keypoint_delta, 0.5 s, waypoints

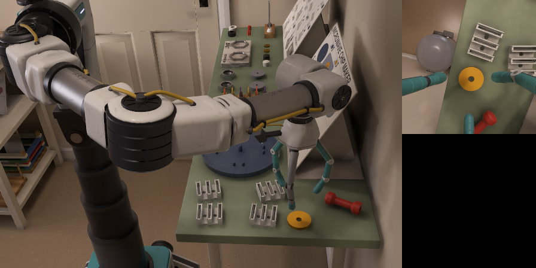R 150 719 780, -1 100 0, 39 0 92, 75, tips 0 -44 199, 38 22 199, -38 22 199. Base. Camera 1680, -5 57 82, 100 9 0

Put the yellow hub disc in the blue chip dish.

R508549506504499504498499494t500503501i498499500m502499500
